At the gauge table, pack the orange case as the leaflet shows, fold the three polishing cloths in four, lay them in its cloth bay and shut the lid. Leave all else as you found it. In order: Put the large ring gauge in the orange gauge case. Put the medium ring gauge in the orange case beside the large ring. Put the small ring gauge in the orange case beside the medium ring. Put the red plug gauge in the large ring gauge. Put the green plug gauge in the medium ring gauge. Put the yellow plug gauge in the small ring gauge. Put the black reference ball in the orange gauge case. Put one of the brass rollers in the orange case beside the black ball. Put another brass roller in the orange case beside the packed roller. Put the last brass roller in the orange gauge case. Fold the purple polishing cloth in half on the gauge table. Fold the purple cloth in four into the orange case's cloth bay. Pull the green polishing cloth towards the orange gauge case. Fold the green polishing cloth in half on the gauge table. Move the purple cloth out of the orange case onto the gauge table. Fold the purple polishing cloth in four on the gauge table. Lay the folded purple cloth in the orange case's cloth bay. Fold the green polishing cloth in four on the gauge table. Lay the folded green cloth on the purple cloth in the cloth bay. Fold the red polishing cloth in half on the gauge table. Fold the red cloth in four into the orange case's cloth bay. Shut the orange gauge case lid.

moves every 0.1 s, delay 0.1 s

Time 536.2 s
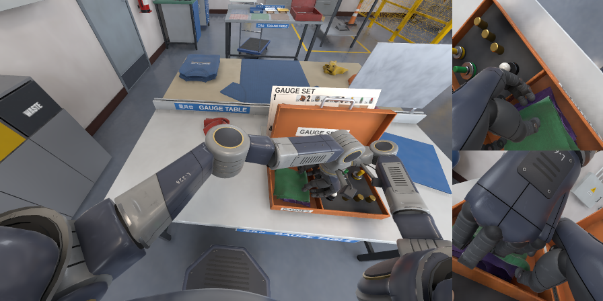C552 R577636331458590505410457511026t515526624i524567625m506567625r490540566l479539560e608603255 L574635310458591505410458511027t515474624i523432625m506433625r490460566l478461560e497567303 E505552

R504487499499500491500 L503488498499500491500e486495512
R502487499499500492500e508487501 L502487499499500491500
R500486499499500492500 L500486499499500491500
R498485499499500491500 L498484498499500491500
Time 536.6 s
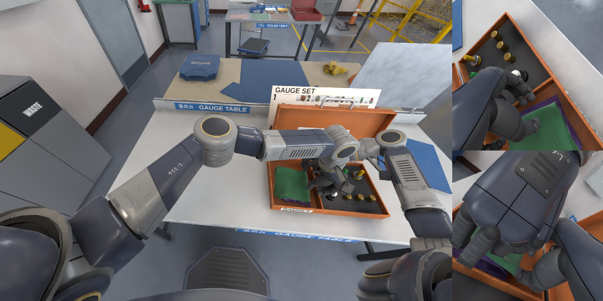C552 R579631331470595504405470512026t515526624i524567625m506567625r490540566l479539560e612598255 L577631310471596504405470512027t515474624i523432625m506433625r490460566l478461560e491565308 E505552

R496483500499500492500 L495484499499500492500
R494481500499500492500 L494482499499500492500
R493481500499500492500 L493481499499500493500
R492481501500500493500 L492481499499500493500
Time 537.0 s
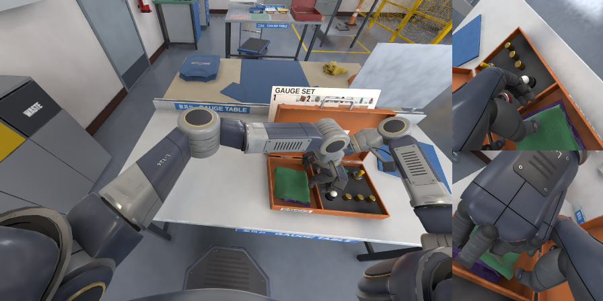C552 R578623331483599502402483512026t515526624i524567625m506567625r490540566l479539560e615593256 L576623310483599502402483512027t515474624i523432625m506433625r490460566l478461560e482564314 E505552

R492481501500500494500e506485507 L491482499499500494500
R491483500499500495500 L491484500499500495500
R491485500499500496500 L491485500499500496500
R490486500500500497500 L490486499499500497500
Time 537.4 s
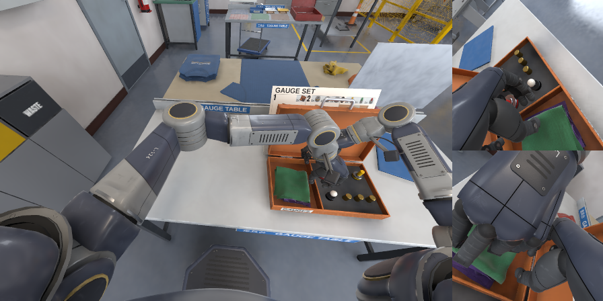C552 R575615332492600501401492512026t515526624i524567625m506567625r490540566l479539560e617586259 L572615310492600501401492512027t515474624i523432625m506433625r490460566l478461560e473562319 E505552

R489487500500500497500 L488487499500500497500
R488487501500500497500 L487488499500500497500e486496505
R486488501500500498500 L486488500499500498500e483494505
R484489501500500498500 L484489500499501498500
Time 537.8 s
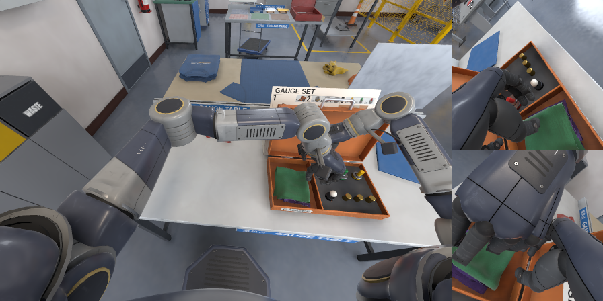C552 R571610332496600501401496512026t515526624i524567625m506567625r490540566l479539560e618584262 L568610310496600500401496512027t515474624i523432625m506433625r490460566l478461560e467561321 E505552

R484489501500500498500 L483490500500501498500
R483489501500500498500 L483489500500500498500
R483491501e498491511 L483490500
R483492501500500499500 L483492499500500499500
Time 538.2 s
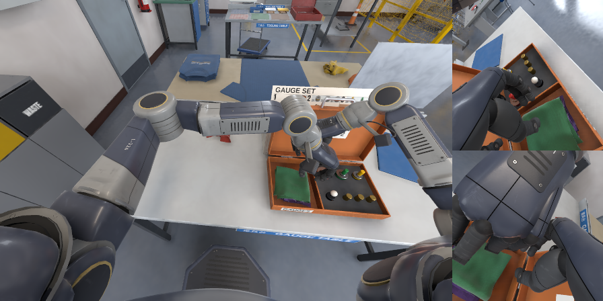C552 R564605333499600501401499512026t515526624i524567625m506567625r490540566l479539560e617580266 L561605310499600500401499512027t515474624i523432625m506433625r490460566l478461560e460559323 E505552

R485494501 L485494499
R489495501 L488496500
R492497500 L492497500
hold
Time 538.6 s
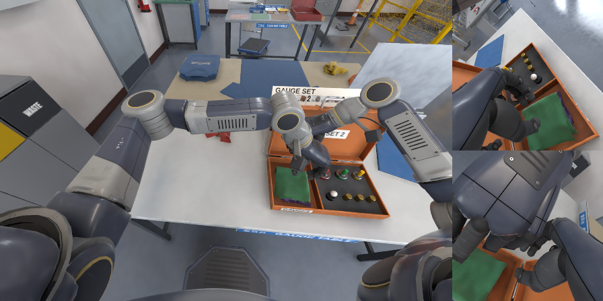C552 R559603334500600500401500512026t515526624i524567625m506567625r490540566l479539560e617578269 L556603311500600500401500513027t515474624i523432625m506433625r490460566l478461560e453559323 E505552

hold
hold
R499499499
L495500499500499500500
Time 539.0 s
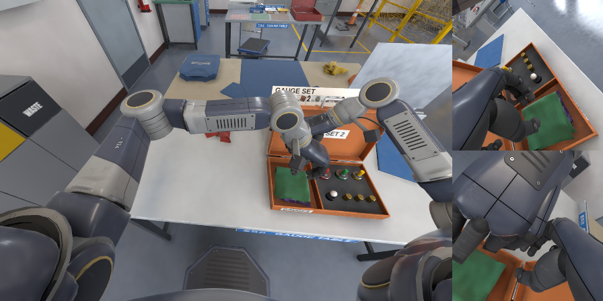C552 R558603334500600500401500512026t515526624i524567625m506567625r490540566l479539560e616578270 L555603311500600500401500513027t515474624i523432625m506433625r490460566l478461560e453559323 E505552

L484500502500497500500t500495499i500502499m500503499l500499499
L472499504500495500500t500499500i500499500m500501500l501500500e472498501
L461499507500493500500t501494499i500503500m500503499r500500499l501500499e461496500
L454500510500492500500t501489497i500505499m500505498r500500497l501500497e454497497
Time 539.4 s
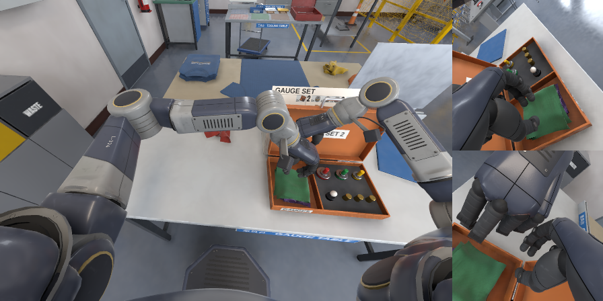C552 R558603334500600500401500512026t515526624i524567625m506567625r490540566l479539560e616578270 L547603312500600500400500507023t515472624i523433625m506434625r490460566l479461559e446558324 E505552

L453500511500491500500t500502501i500499501m500499501r500500499l500500499
L455500511500490500500i500498500r500500501l500500501
L457500511500489500500t499508502i500497501
L459500512500489501500r500500502e461497486
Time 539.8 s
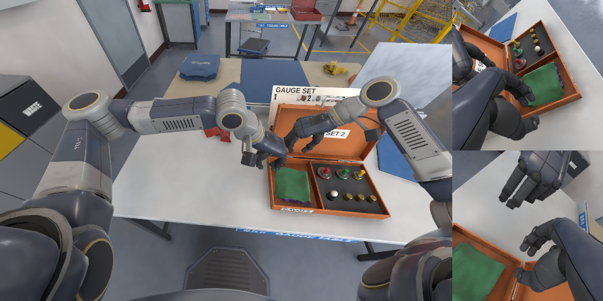C552 R558603334500600500401500512026t515526624i524567625m506567625r490540566l479539560e617578270 L527603317501600500400501492023t515472624i523433625m506434625r490460565l479461559e425558321 E505552

L462501514500489501500e463498484
L464502517500488500500e468499483
L465504522499487500500
L467506527500486501500
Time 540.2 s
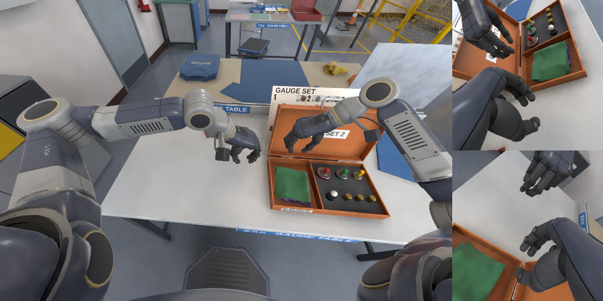C552 R559603334500600500401500512026t515526624i524567625m506567625r490540566l479539560e617578270 L509604326501600500404501471025t515473624i523433625m506433626r490460566l479461560e405558312 E505552

L469508532500485501500
L471509536500485500500
L473510538500485500500e487503490
L475511540501485500500e493501494
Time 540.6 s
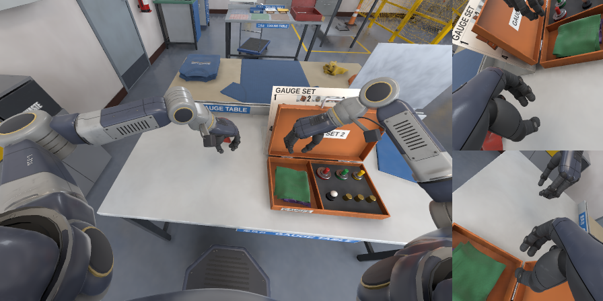C552 R559603334500600500401500512026t515526624i524567625m506567625r490540566l479539560e617578270 L497608340501600499412500453025t515473624i523433625m506433626r490460566l479461560e399561307 E505552

L476512542501485500500e497504497
L478514541500485500500
L481514540500485500500
L483514539501486500500
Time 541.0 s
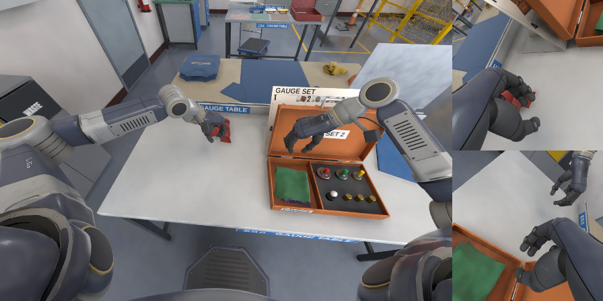C552 R559603334500600500401500512026t515526624i524567625m506567625r490540566l479539560e617579270 L487614359501600499425500433025t515473624i523433625m506433626r490460566l479461560e397562305 E505552

L484514540501487501500e509505507
L485515541501487501500e513503510
L487516544501487500500e517506512
L488519544500487500500e520508513
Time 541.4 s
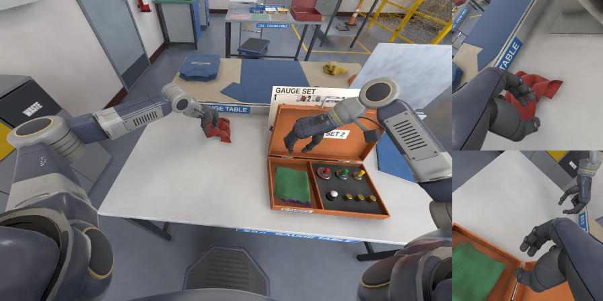C552 R559603334500600500401500512026t515526624i524567625m506567625r490540566l479539560e617579270 L480621377500600500441500420025t515473624i523433625m506433626r490460566l479461560e401565308 E505552

L491522540501488500500
L495524533501490500500
L498525522501493500500
L500524511501496500500
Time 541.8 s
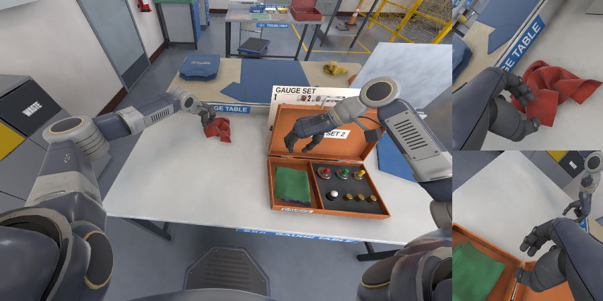C552 R558603334500600500401500512026t515526624i524567625m506567625r490540566l479539560e617578269 L476631394500600499455499411025t515473624i523433625m506433626r490460566l479461560e410569313 E505552

L501521505501498500500
L501516502501498500500
hold
L500501499
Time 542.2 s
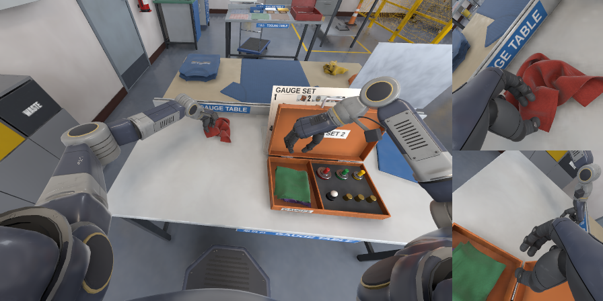C552 R559603334500600500401500512026t515526624i524567625m506567625r490540566l479539560e617578269 L477640396500600500458500409025t515473624i523433625m506433626r490460566l479461560e414575314 E505552

Le501496501
hold
hold
hold
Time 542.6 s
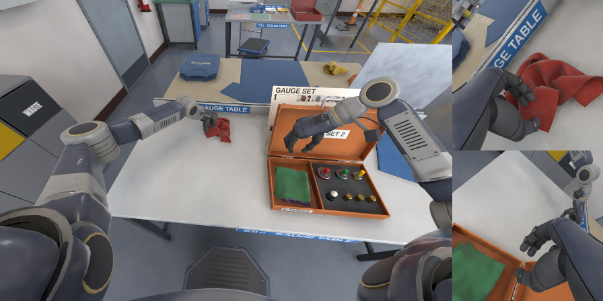C552 R558603334500600500401500512026t515526624i524567625m506567625r490540566l479539560e617578269 L477640397500600500458500409025t515473624i523433625m506433626r490460566l479461560e415574314 E505552

L500500499
L500502499
L500504499
L500505499
L500506499
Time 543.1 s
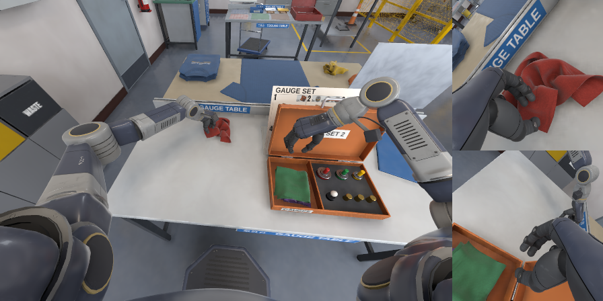C552 R558603334500600500401500512026t515526624i524567625m506567625r490540566l479539560e617578269 L477642397500600500458500409025t515473624i523433625m506433626r490460566l479461560e415575314 E505552

L500506500
L500505500
L500504499
hold
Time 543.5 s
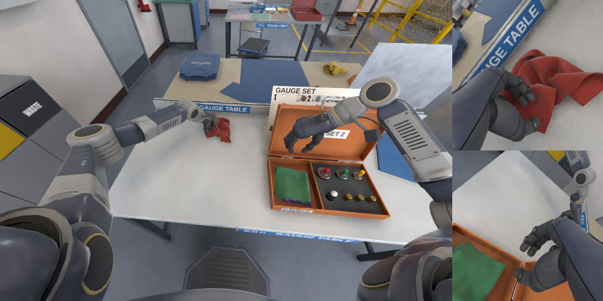C552 R558603334500600500401500512026t515526624i524567625m506567625r490540566l479539560e617578269 L477644397500600500458500409025t515473624i523433625m506433626r490460566l479461560e416576314 E505552

L500501499
L500501499
hold
hold
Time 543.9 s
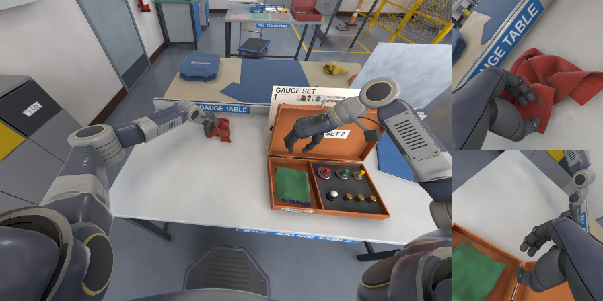C552 R558603334500600500401500512026t515526624i524567625m506567625r490540566l479539560e617578269 L477645397500600500458500409025t515473624i523433625m506433626r490460566l479461560e416577314 E505552

hold
hold
hold
L500499499
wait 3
L500501499
L500503499
L500503498
L500503498
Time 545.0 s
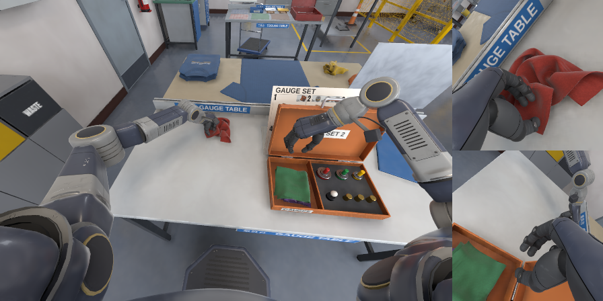C552 R558603334500600500401500512026t515526624i524567625m506567625r490540566l479539560e617578269 L478646397500600500458500409025t515473624i523433625m506434626r490460566l479461560e417577314 E505552

L500504499
L500504499
L499504498m500499500
hold
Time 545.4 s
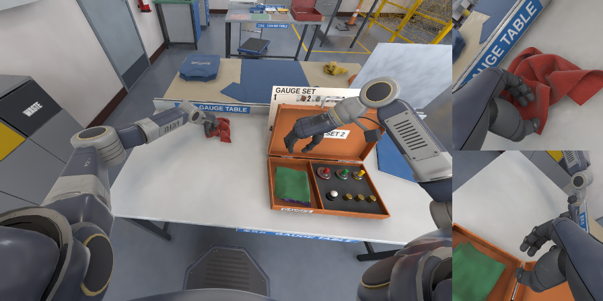C552 R558603334500600500401500512026t515526624i524567625m506567625r490540566l479539560e617578270 L478647397500600500458500409025t515473624i523433625m506434625r490460566l479461560e417578315 E505552

L499505499
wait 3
Lm500499500
Li501499500
L499504498t501499501
hold
hold
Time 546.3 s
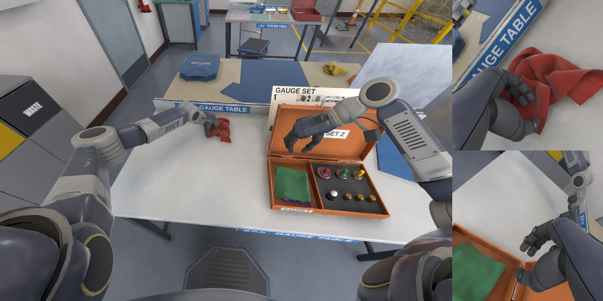C552 R558603334500600500401500512026t515526624i524567625m506567625r490540566l479539560e617578270 L478647397500600500458500409025t515473625i524433625m506433625r490460566l479461560e417578315 E505552

hold
Lt500494500i499505500m500505500
hold
L499504499t500493499
Lt500493499i500505500m500505500
Li500505500m500505500
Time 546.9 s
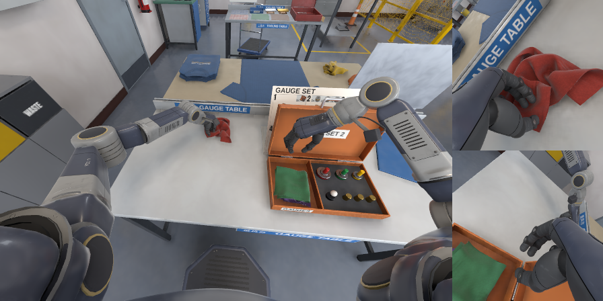C552 R559603334500600500401500512026t515526624i524567625m506567625r490540566l479539560e617578270 L478647397500600500458500409016t514469625i523437625m506437625r490460566l479461560e417578315 E505552

Li500505500m500505500
Lt501497500i500505500m500505500
Lt501497500i500505500m500505500
L499504498t501496500i500505500m500505500
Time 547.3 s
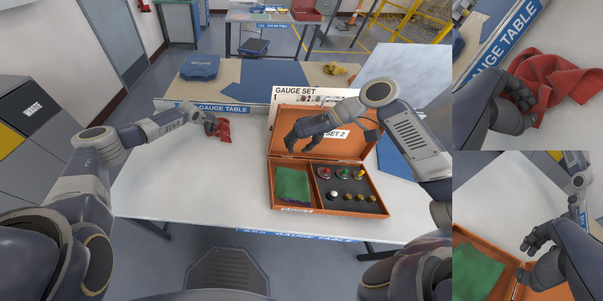C552 R558603334500600500401500512026t515526624i524567625m506567625r490540566l479539560e617578270 L478647397500600500458500409006t514464624i524443625m506443625r490460566l479461560e417578315 E505552

Lt500496500i500505500m500505500
Lt500496500i500505500m500505500
Lt500495500i500506499m500506500
Lt500498500i500504499m500502499
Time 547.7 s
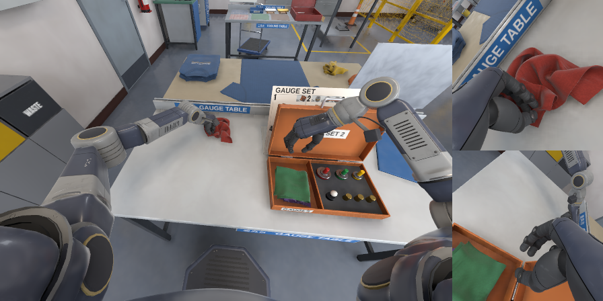C552 R559603334500600500401500512026t515526624i524567625m506567625r490540566l479539560e617578270 L478647397500600501458501409000t515462625i524447626m507447626r490460566l479461560e417578315 E505552

Lt501487496i498508497m499507496r500500498l500500499
Lt502477491i496513495m498512493r500500497l500500497
L499504498t503471487i495515494m498515492l501500497
Lr500500497
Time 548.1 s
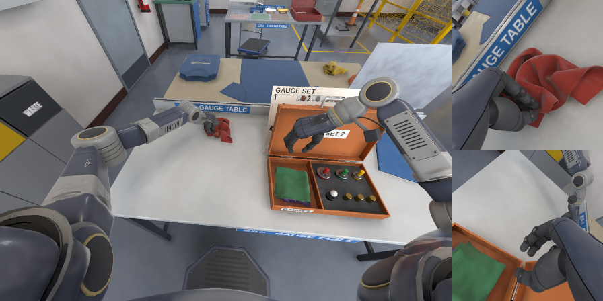C552 R558603334500600500401500512026t515526624i524567625m506567625r490540566l479539560e617578270 L478647397500600501458500409000t514461625i524451625m506450625r490460565l479461559e417578315 E505552

Lr500500497l501499497
Li494510495
L499504498r500500497
Lt504474488i493511495r500500497l500500498
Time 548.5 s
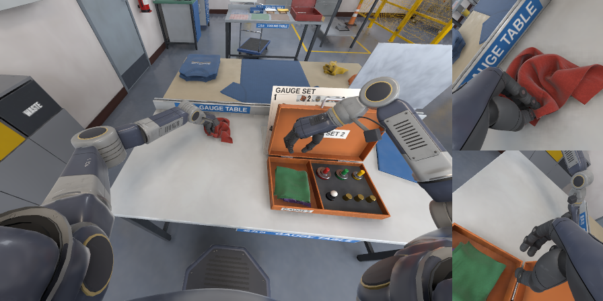C552 R559603334500600500401500512026t515526624i524567625m506567625r490540566l479539560e617578270 L478647397500600500458500409000t514459624i526453625m506453624r490460561l479460555e417578315 E505552

Ll500500498
Lr500499497l500500498
Li497515493l500499498
hold
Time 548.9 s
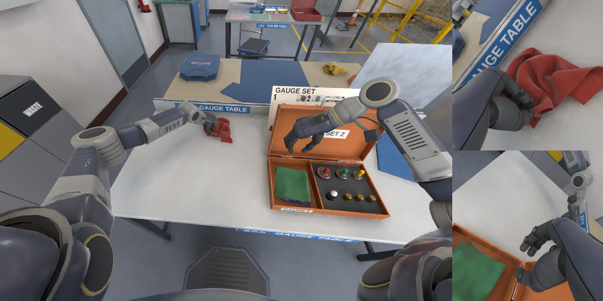C552 R558603334500600500401500512026t515526624i524567625m506567625r490540566l479539560e617578270 L478647397500600501458501409000t513458624i521449626m506453624r491460558l479460553e417578315 E505552

Lr499499499
L498505499l500499499
Lr499498499
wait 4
L498504499
hold
hold
L498499498
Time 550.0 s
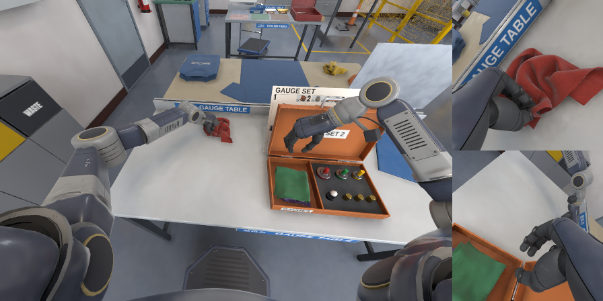C552 R558603334500600500401500512026t515526624i524567625m506567625r490540566l479539560e617578270 L478647397500600501458501409000t512458624i520449626m506453624r490457556l478458551e417578315 E505552

L497492497
L497484497
L498477495
L498475494500501500500
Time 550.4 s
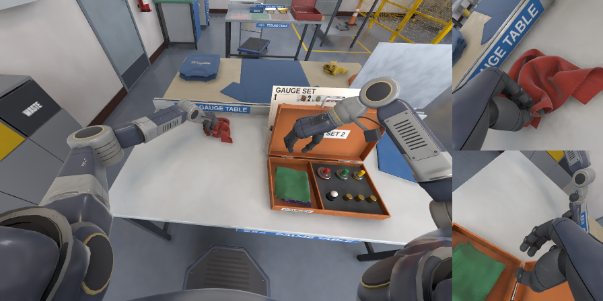C552 R558603334500600500401500512026t515526624i524567625m506567625r490540566l479539560e617578269 L477644396500600500458500409000t512458624i520448626m506453624r490457556l478458551e415576314 E505552

L498477493e493488499
L498478492500502500500e493486500
L498478490
L498478489499503500500
